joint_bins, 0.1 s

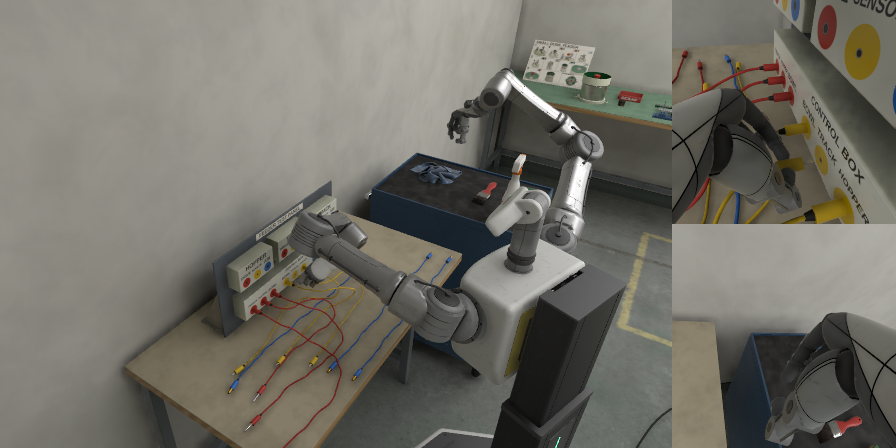R joints 104 87 -64 88 -88 89 -133, 595 -354 462, 5 16 -99, 96 -29 0, 9, tips 17 32 122, 18 69 124, 6 47 80, -10 43 72. L joints 98 42 -107 88 -107 95 10, 667 240 80, 56 17 -81, 37 -93 5, 2, tips 18 -38 122, 19 -63 124, 7 -49 68, -11 -47 60. Torso joints 653. Base. Camera -469 951 1171, 67 -50 -54, -59 -80 1

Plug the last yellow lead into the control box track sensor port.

128 128 128 128 128 128 128 23 128 128 128 128 128 128 128 128 128 128 128 128 128 127 128 126 128 128 127 0 128 128 128 128 128 128 128 128 128 128 128 128 128 128 128 128
